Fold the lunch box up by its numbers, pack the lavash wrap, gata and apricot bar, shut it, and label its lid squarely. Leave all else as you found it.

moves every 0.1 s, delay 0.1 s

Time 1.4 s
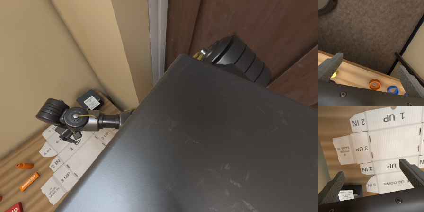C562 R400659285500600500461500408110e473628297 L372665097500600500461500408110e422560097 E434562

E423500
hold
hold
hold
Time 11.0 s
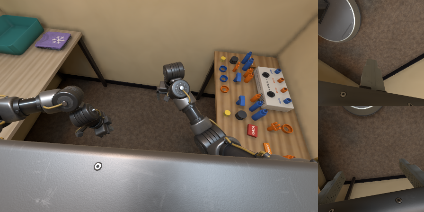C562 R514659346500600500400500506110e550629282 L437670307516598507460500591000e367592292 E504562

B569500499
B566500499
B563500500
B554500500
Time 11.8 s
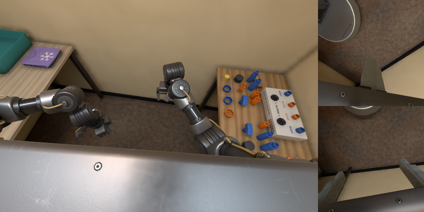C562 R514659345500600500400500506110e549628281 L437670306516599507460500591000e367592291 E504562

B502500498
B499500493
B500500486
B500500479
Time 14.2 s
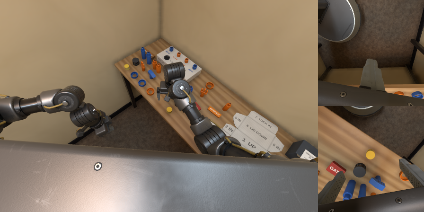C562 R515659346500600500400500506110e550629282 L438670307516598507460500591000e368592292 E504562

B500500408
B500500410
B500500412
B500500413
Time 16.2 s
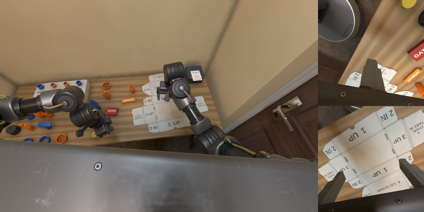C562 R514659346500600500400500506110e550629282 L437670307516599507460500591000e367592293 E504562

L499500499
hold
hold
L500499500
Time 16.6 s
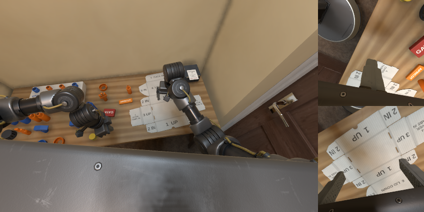C562 R514659346500600500400500506110e549628282 L437670307516599507460500591000e367592292 E504562

R500500500
hold
hold
hold
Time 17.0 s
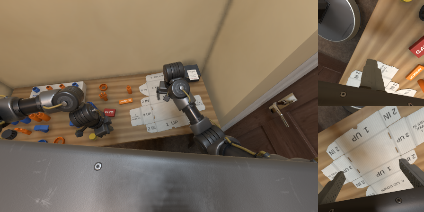C562 R514659346500600500400500506110e549628282 L437670307516598507460500591000e367592292 E504562

R499499504502500499500
R498497513507499497500
R496495525513499494500
R492492537519498492500e508492516
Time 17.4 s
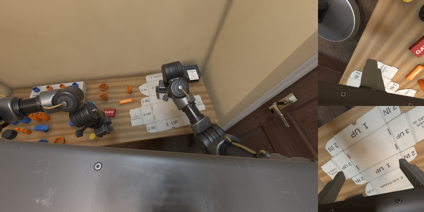C562 R513658351504600509400503506110e551627285 L437670307516598507460500591000e367592292 E504562

R485489546525496492500e509489520
R476486550529493495500
R468486549530489498500
R462489544529486501500e518479529
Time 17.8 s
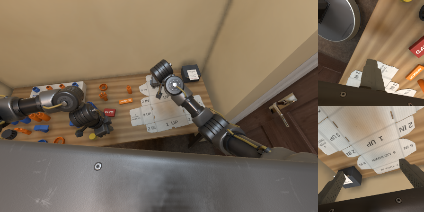C562 R505653369509589544401511500110e555622294 L437670307516598507460500591000e367592292 E504562

R458497534525482504500e520475531
R461509520517480507500e523472531
R471523506507479508500e522472529
R488536494497481507500e523471527
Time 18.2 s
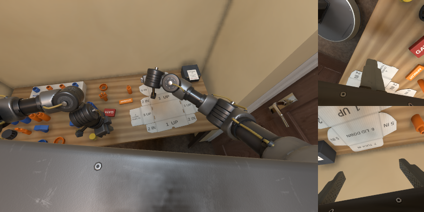C562 R490655379490575565403507478110e562611306 L437670307516598507460500591000e367592292 E504562

R509545485489485504500e523470525
R530548480482491501500e522469523
R547546477478497498500e520469521
R558539477477502495500e518471517
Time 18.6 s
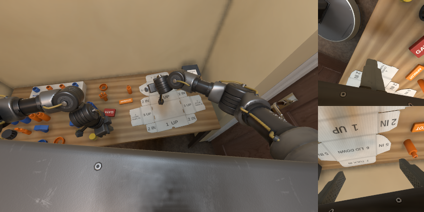C562 R496671374480584551407499464110e569602313 L437670307516598507460500591000e367592292 E504562

R561530479479506493500e515475513
R556520483482508493500e511479511
R545512487486507494500e508484508
R530506491491505496500e504489506
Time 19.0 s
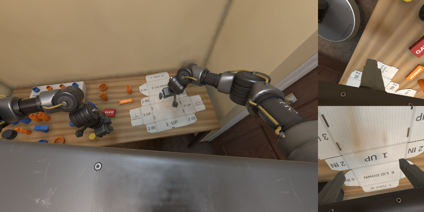C562 R520682366491596527404499473110e576591320 L437670307516598507460500591000e367592292 E504562

R514502495e501495503
R504501498498501499500e499499501
hold
R500500500
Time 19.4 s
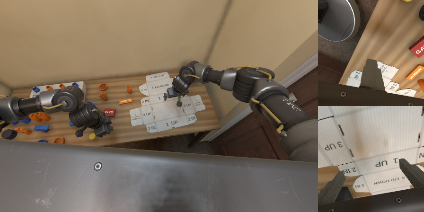C562 R524683365494597523403500475110e577590320 L437670307516598507460500591000e367592292 E504562

hold
L501500500
L504502501
L511505503499500499500
L521508505
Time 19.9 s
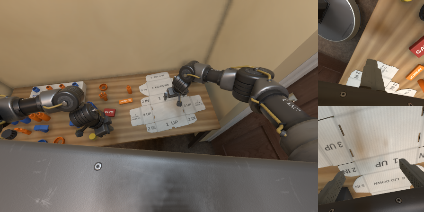C562 R524683365494597523403500475110e577590320 L438670307516598507460500591000e367592292 E504562

L533512507498501498500e527514519
L542514509498502498500e536516525
L550516510498503498500e543517528
L558516509498503499500e552518530
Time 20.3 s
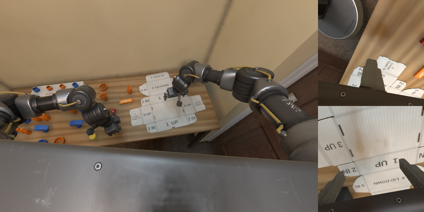C562 R524683365494597523403500475110e577590320 L452675310518598504461503592000e381600302 E504562

L562515508498503499500e559516530
L566513506499504500500e564513529
L566510505500504500500e566509526
L566507503501505501500e567505522
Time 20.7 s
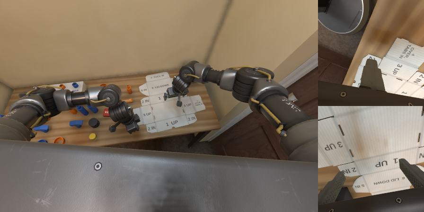C562 R524683365494597523403500475110e577590320 L473681313519598501465506593000e399604311 E504562

L561504502502505501500e565502518
L557502500502505501500e561499514
L550500500503504501500e554496510
L542499499503503501500e546495506
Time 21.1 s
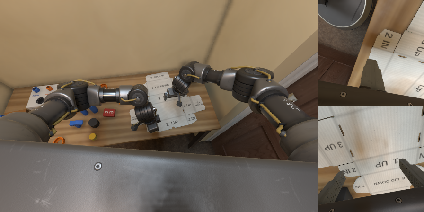C562 R524683365494597523403500475110e576590320 L497683315518598502471504596000e425605318 E504562

L532498499503502501500e536495504
L521499499e524497502
L511499499501501500500
hold
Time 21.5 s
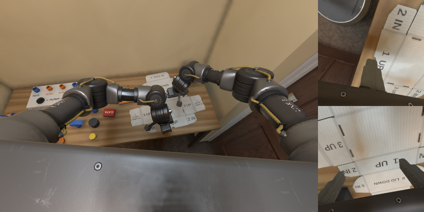C562 R523683365494597523403500475110e576590320 L512683314517599504474500597000e441604320 E504562

hold
hold
hold
R500518500500500500478 L504518502
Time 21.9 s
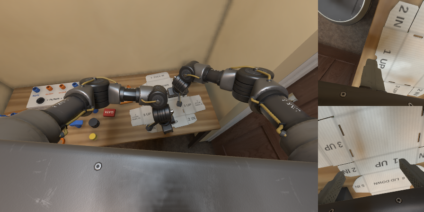C562 R524683365494597523403500475110e576590320 L512683314517598505475500597000e441604320 E504562

R499535501 L507536504
R499544500 L508545504
R499539501 L507540503
R499533500 L504535501
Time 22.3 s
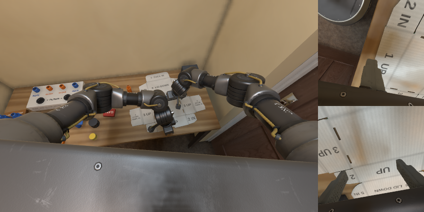C562 R523693365494597523403500475091e572595318 L514694316517599504475500597000e443608317 E504562

R500526499 L501528500
R500519499 L500521499
R500515500 L500515500
R499512501 L500508500
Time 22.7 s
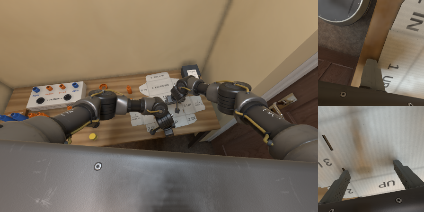C562 R523705365494597523403500475088e565601314 L515706316517599504475500597000e446613312 E504562

R500511501
R500512500
hold
R500512499
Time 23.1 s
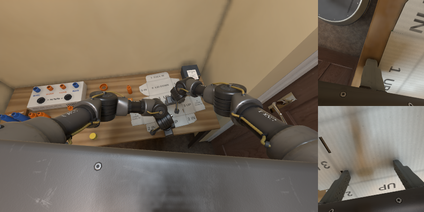C562 R523706366494597524403500475088e562603315 L515707317517598505475499597000e446613313 E504562

hold
hold
R500513499 L498502506500500500500
R500514498 L497501510501500501500e501496505
L497501511502500501500e501495505
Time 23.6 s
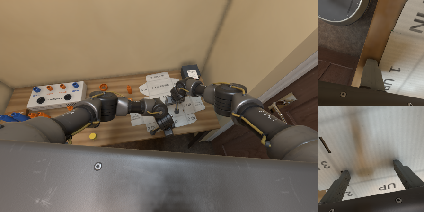C562 R523706366494597524403500475088e563603315 L515707317517598505475499597000e446613314 E504562

L498499508503500501500
L499495506504500501500
L499489507506499501500
L498485510509499502500
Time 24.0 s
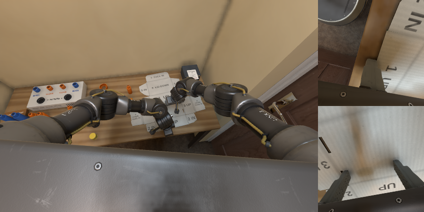C562 R523706366494597524403500475088e563603315 L515706319515598510475494597000e446612315 E504562

L497482513511499503500
L497482516513498503500
R501515497499500500500 L497482519513498503500
L496485522513498503500
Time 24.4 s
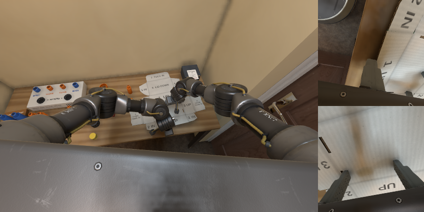C562 R523706367494597524403500476088e563603315 L514699321512596524474480594000e446610316 E504562

L495487526513499503500
L493493529510499502500
L489498532506498501500
L481503530500494497500e480491510
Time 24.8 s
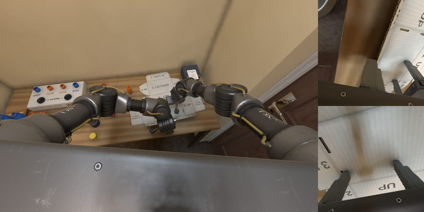C562 R523706367494597525403500476088e563603315 L512694327509593536474467591000e446609317 E504562

L475504524495489493500
L471506521493485491500
L471508523493483492500
R501515497 L477510525493483494500
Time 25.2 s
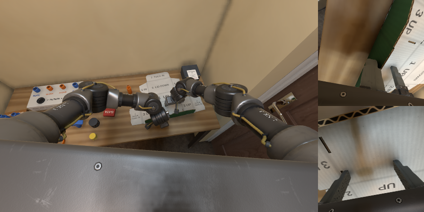C562 R523706367494597525403500476087e563603315 L503695336512594533458475587000e433607319 E504562

L486512524493485495500
L493512519494487496500
L496508514495488497500
L492495510497485498500
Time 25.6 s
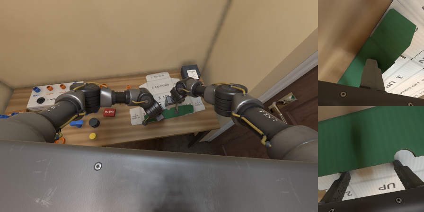C562 R523706366494597524403500476087e563603314 L499699342513595527441486579000e431608318 E504562

L486483509497482498500e490497502
L482476510498479498500e487495503
L483477509498479499500
L481483510498479499500
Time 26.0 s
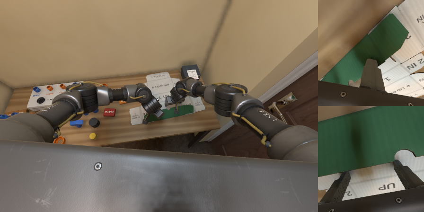C562 R523706366494597524403500476087e563603314 L495692344510596526423490564000e427607319 E504562

L480491513497480499500
L478500518497480498500
L478506521497480498500
L477509522497480499500
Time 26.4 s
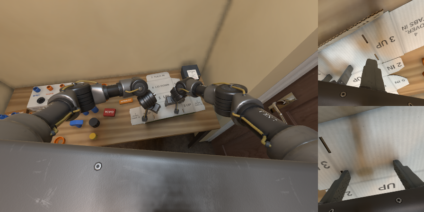C562 R523706366494597524403500476087e563603314 L486689349505597525409494541000e423607318 E504562

L477510522497480499500
L477510523497480499500
L476511523497480498500
L477511523497480498500
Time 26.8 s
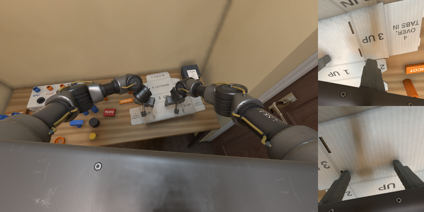C562 R523706366494597524403500476087e563603314 L478691356501597523402496518000e422608317 E504562

L476511523498480498500e499497503
L478512523498481499500
L477515522498481499500
L483523517498485499500
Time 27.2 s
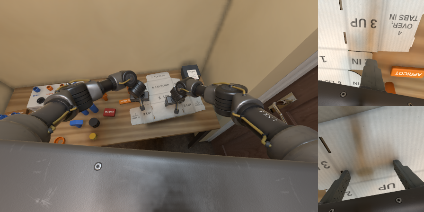C562 R523706366494597524403500476087e563603314 L468696365497598519401499487000e422607318 E504562

L489529511499491499500
L495527506499496500500
L499520504
L500511503500500500500
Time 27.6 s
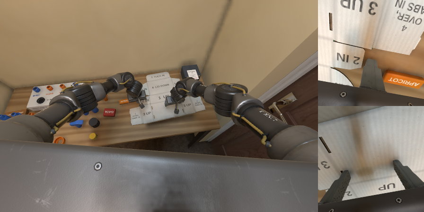C562 R523706366494597524403500476087e563603314 L463705368495598517403500475000e428609317 E504562

hold
hold
hold
hold
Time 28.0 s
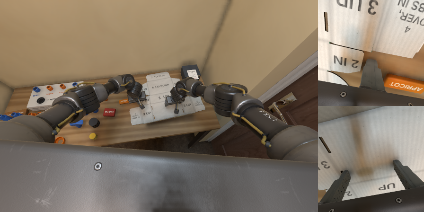C562 R523706366494597524403500476087e563603314 L464707368496598517403500476000e428609317 E504562

hold
L501503503
L502504504
hold
hold
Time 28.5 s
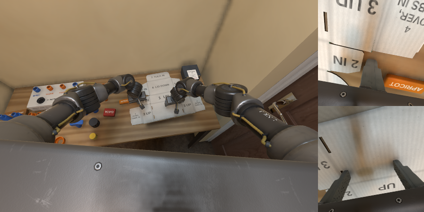C562 R523706367494597525403500476087e563603314 L464707369496598517403500476000e428609317 E504562

L501504503
hold
hold
R498514499 L506504505500501499500
R496514500 L511504508501502498500
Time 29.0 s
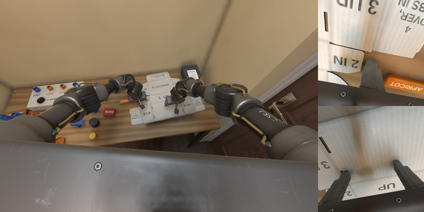C562 R523706367494597524403500476087e563603315 L464707369496598517403500476000e429609318 E504562

R496514501 L511504508501502497500
L506502506500501497500
L506499505501500494500
L507493505502500492500
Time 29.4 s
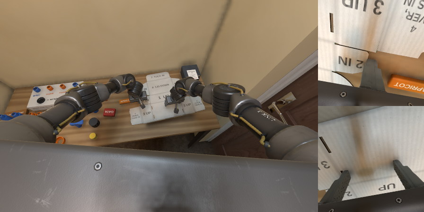C562 R523706367494597523403500476087e561603315 L465707370498598517403502478000e429609318 E504562

L509488505502501489500
L512485506503502488500
L515485507503502486500
L518486507503501486500
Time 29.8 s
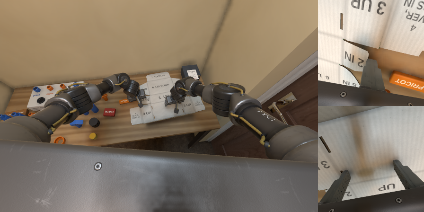C562 R523706367495597523403500476087e561603315 L467701371513597521404517479000e418609316 E504562

L520488507502501487500
L518490507502501490500
L504491504501501493500e485497498
L485490500499500497540
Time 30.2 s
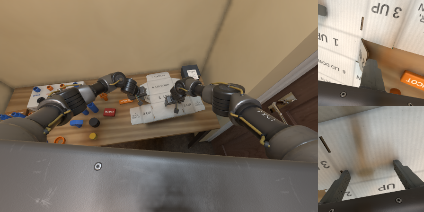C562 R523706367494597523403500476088e561603315 L473696372525594524406529481000e414610314 E504562

L482494500498500497500
L493502501498501495500
hold
L502504504
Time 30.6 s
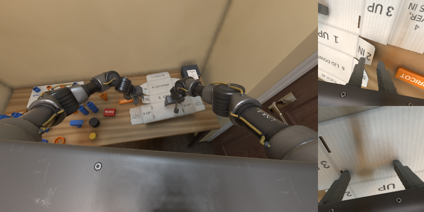C562 R523706367494597523403500476088e561603315 L468694371530593522408534481032e408608313 E504562

hold
hold
hold
hold
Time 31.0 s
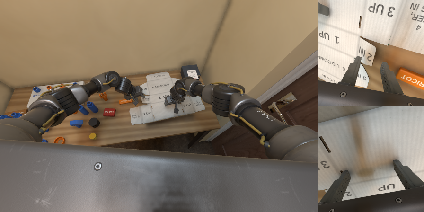C562 R523706367494597523403500476088e561603315 L468694371530593522408534481040e408608313 E504562

hold
hold
hold
L499503503499500500500
L498504504
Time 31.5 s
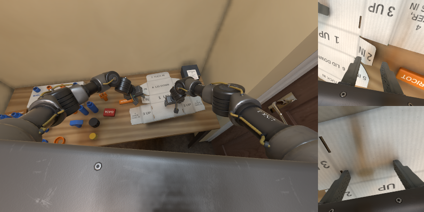C562 R523706367494597523403500476088e560603315 L468694371530593522408534481040e408608313 E504562

hold
L500503503
hold
hold
L503512509500500500500
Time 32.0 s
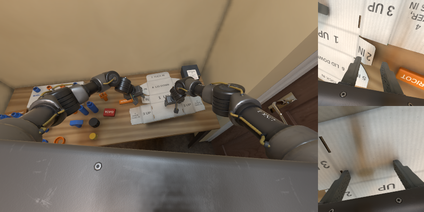C562 R523706367494597523403500476088e560603315 L468694371530593522408534481040e408608313 E504562

L506521514501500500500
L511527513
L514524509
L515513506500500501500
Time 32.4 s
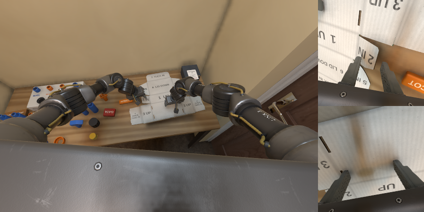C562 R523706367494597523403500476088e560602315 L472702374530593522408534482040e418610315 E504562

L514499506500500503497
L512491506498499507500
L512490505497499512500
L512492506496499515497
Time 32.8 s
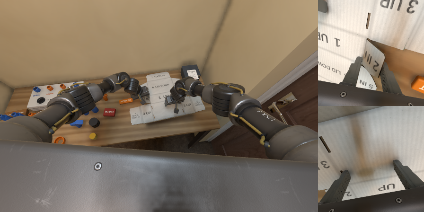C562 R523706367494597523403500476088e561603315 L476700376524595522406528480037e423609317 E504562

L513494506495499517500
L512499507495498517497
L510503507496499515500
L506505505497499510497
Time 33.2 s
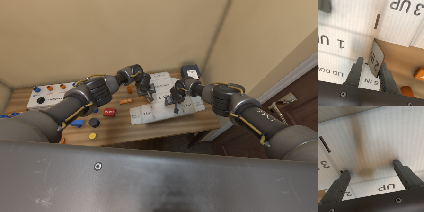C562 R523706367494597523403500476088e560603315 L481698377500599516403504478031e446602323 E504562

hold
L499502503500500501497
hold
L498503503500500500497
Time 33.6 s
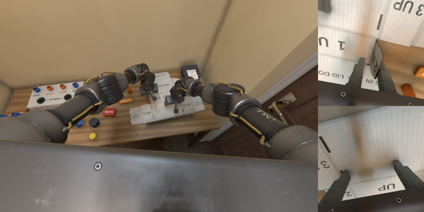C562 R523706367494597523403500476088e560603315 L482698377496599516403500478025e451601323 E504562

L500503503499500500500
L501503503499500500497
hold
L499503503500500500497
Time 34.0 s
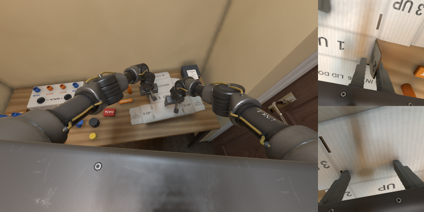C562 R522706367494597523403500476088e560602315 L482698377496599516403500477020e452600323 E504562

hold
L499503502499500500497
hold
L501502503499500500497
